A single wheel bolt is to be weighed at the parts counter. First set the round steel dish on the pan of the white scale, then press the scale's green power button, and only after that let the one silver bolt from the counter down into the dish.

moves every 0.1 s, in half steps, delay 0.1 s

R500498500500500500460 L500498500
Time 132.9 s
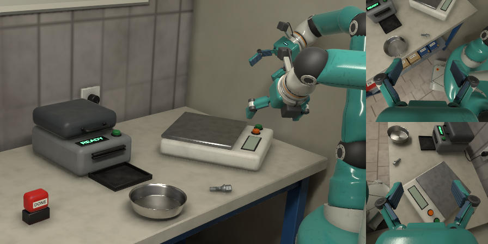C519 R570614701427558463443479579096e630569654 L557607571485568572599504516096e632570501

R495502494500500500460
R485508483500500500460
R468516466498500497460
R451526449494502495460
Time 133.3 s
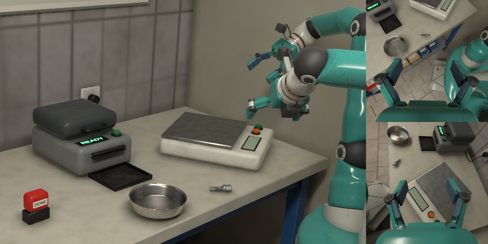C519 R566617698428559463443480579066e631568653 L557607571485568572599504516096e632570501

R438534439491504494471
R433536432490504493500
R434536429489504491500
R434538429487504489500
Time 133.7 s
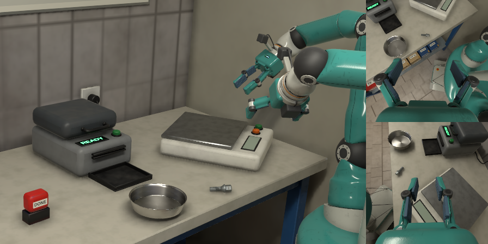C519 R553624685430560461444488582037e633568652 L557607571485568572599504516096e632570501

R432538431487506489500
R432538431486506491500
R434538429486504491500
R432538431487504492500
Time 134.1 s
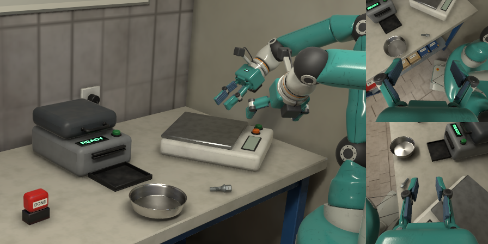C519 R537634668434561456446502584037e631569657 L557607571485568572599504517096e632570501

R432538431489506491500
R432538431487506489500
R432538431486504491500
R432540431486504491500
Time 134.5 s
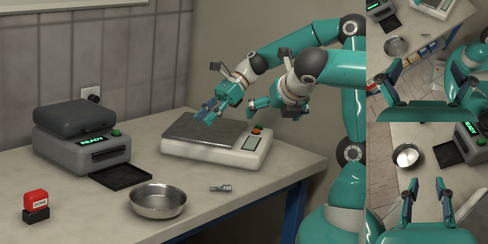C519 R522643653438562453449514585037e619572662 L557607571485568572599504517096e632570501

R432542431486504491500
R433544432487506492500
R435546434487506492500
R436548433489504491500
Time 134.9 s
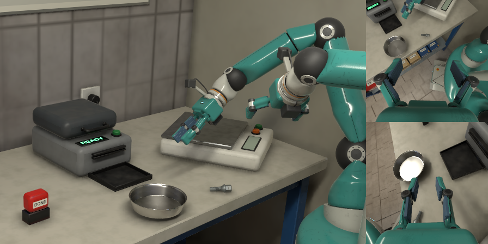C519 R508653638440562449454526585037e602577664 L557607571485568572599504517096e632570501

R441548439490504493500
R448544449492504496500
R462534461496502498500
R474522474
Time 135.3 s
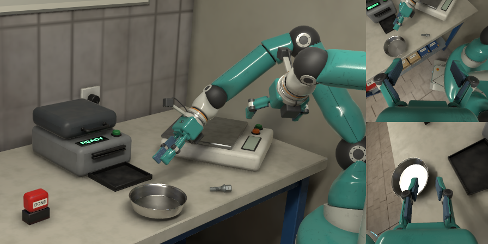C519 R497662628442562447456532584037e590582662 L557607571485568572599504517096e632570501

R486512488
hold
R500498500
hold
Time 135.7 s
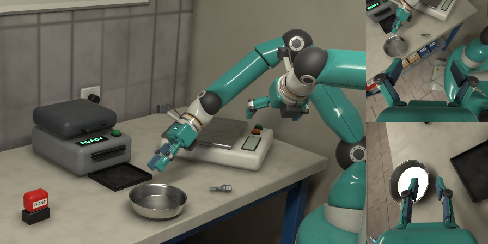C519 R495665625442562447457532584037e585585661 L557607571486568572599504516096e632570501

hold
hold
hold
R500494500
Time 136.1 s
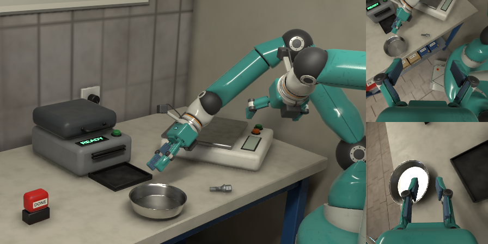C519 R495665625442562447457532584037e585585661 L557607571486568572599504516096e632570501

hold
hold
R502500499
R495510494
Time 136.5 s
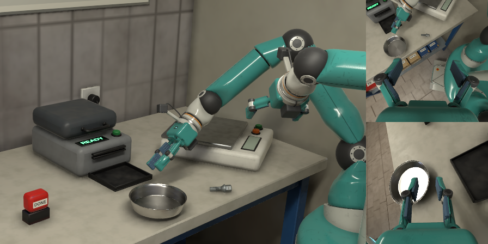C519 R495664625442562447457532584037e585584661 L557607571486568572599504516096e632570501

R489524485
R482538476
R478546474497500500500
R481542477
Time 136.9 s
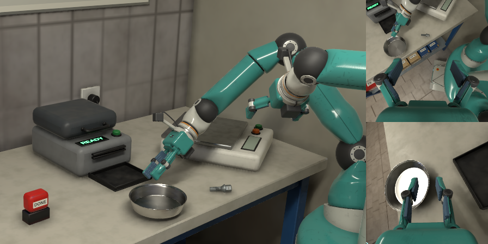C519 R492671621442562446457533584037e581587660 L557607571485568572599504516096e632570501

R486532481
R489522485
R492514489
R495506494
